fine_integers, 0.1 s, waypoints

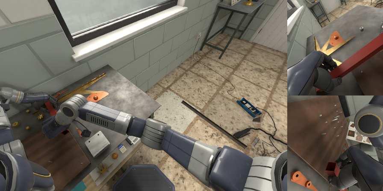R 315 389 81, 36 35 -87, -69 72 0, 12, tips 15 23 125, 16 56 126, 6 44 70, -10 40 62, -21 40 56. L 440 511 55, -12 -12 -99, -70 72 0, 19, tips 16 -30 124, 21 -64 125, 4 -64 125, -13 -64 121, -28 -62 109. Base. Head 0 53. Camera 108 5 622, 60 0 -80, 0 -100 0
31470,38921,8085,-9865,24533,2667,1239,1464,2265,12456,1603,5588,12556,613,4419,7008,-1025,4026,6204,-2125,4012,5591,44003,51127,5518,11179,-27620,948,1922,1603,-3017,12407,2075,-6433,12525,418,-6446,12513,-1290,-6351,12134,-2765,-6222,10948,0,0,0,7,9204

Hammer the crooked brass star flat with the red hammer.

31501,38781,8180,-9900,24518,2600,0,1866,5861,11163,2297,2296,10761,610,4409,6882,-1030,4025,6064,-2058,4057,5519,43999,51131,6493,11239,-27611,951,526,1800,-6132,11100,1990,-4624,11895,408,-5605,12153,-1194,-5991,12100,-2682,-6107,10843,31,5,-9,-24,9155
